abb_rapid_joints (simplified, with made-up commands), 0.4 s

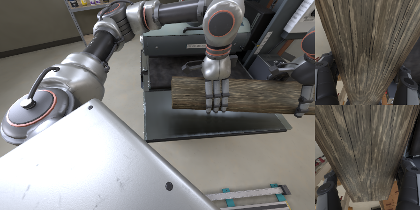R joints 124 12 -121 94 112 -73 32, 630 -88 126, 14 -15 -98, 78 62 2, 126, tips 0 -79 142, 23 77 144, 0 77 145, -23 76 145. L joints 93 39 -77 111 -85 91 111, 467 114 127, 11 -18 -98, 78 62 -3, 126, tips 0 79 142, 23 -78 144, 0 -77 145, -23 -76 145. Torso joints 599. Base. Camera 107 51 461, 45 40 -80, 66 -75 0
T_ROB_R: MoveAbsJ [123.9,11.7,-121.3,94.2,112.5,-73.0,31.8], v10, fine, tool0;
T_ROB_R: g_MoveTo 126.1;
T_ROB_R: Set_thumb [0.0,-79.4,142.1];
T_ROB_R: Set_index [23.0,77.4,144.3];
T_ROB_R: Set_middle [0.0,76.6,144.9];
T_ROB_R: Set_ring [-23.0,75.8,145.1];
T_ROB_L: MoveAbsJ [93.1,39.1,-77.1,110.7,-85.3,91.2,110.9], v10, fine, tool0;
T_ROB_L: g_MoveTo 126.1;
T_ROB_L: Set_thumb [0.0,79.3,142.2];
T_ROB_L: Set_index [23.0,-78.1,143.8];
T_ROB_L: Set_middle [0.0,-76.8,144.8];
T_ROB_L: Set_ring [-23.0,-76.0,145.0];
Set_torso [598.7];
Set_base [0.0,0.0,0.0];

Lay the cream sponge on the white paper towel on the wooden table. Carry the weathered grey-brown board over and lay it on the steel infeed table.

T_ROB_R: MoveAbsJ [124.1,12.0,-121.1,94.7,112.5,-73.1,31.4], v300, fine, tool0;
T_ROB_R: g_MoveTo 123.3;
T_ROB_R: Set_thumb [0.0,-56.5,149.4];
T_ROB_R: Set_index [23.0,63.8,149.0];
T_ROB_R: Set_middle [0.0,62.2,149.7];
T_ROB_R: Set_ring [-23.0,62.7,149.3];
T_ROB_L: MoveAbsJ [93.4,38.8,-77.1,110.7,-85.3,91.4,111.1], v200, fine, tool0;
T_ROB_L: g_MoveTo 122.8;
T_ROB_L: Set_thumb [0.0,58.9,149.3];
T_ROB_L: Set_index [23.0,-71.3,146.7];
T_ROB_L: Set_middle [0.0,-59.1,150.7];
T_ROB_L: Set_ring [-23.0,-62.4,149.0];
Set_base [-20.4,20.7,5.3];
